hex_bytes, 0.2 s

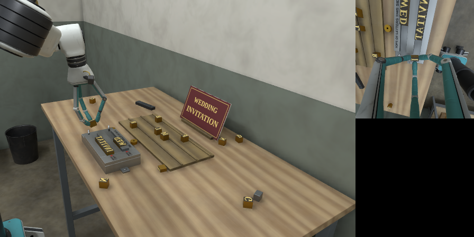R -293 435 961, 12 99 7, -98 13 -18, 16, tips 0 -18 199, 16 10 200, -6 4 196. Base. Camera 529, 1 40 92, 100 -3 0

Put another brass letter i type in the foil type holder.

8D87AC87682080088EFE5800800800800800800800800800800800800
